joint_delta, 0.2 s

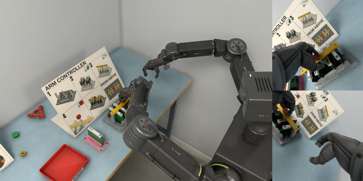R joints 125 46 -122 92 -83 50 -152, 607 -219 1004, 0 0 -100, 96 29 0, 45, tips 13 11 104, 20 68 105, 5 68 105, -8 34 56, -18 33 51. L joints 113 10 -113 79 80 -62 74, 618 -20 961, 0 -1 -100, -100 1 0, 15, tips 14 -22 104, 15 -62 106, 5 -37 62, -8 -34 56, -18 -33 50. Torso joints 622. Base. Camera 118 593 1818, 42 -58 -70, -80 -59 1

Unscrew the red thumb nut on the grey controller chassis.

R502495500501498502507501t500500500i500500500m500500500r500500500l500500500 L504543493524498507484501t499502500i498504499m500499500r500500500l501500500 B500500499
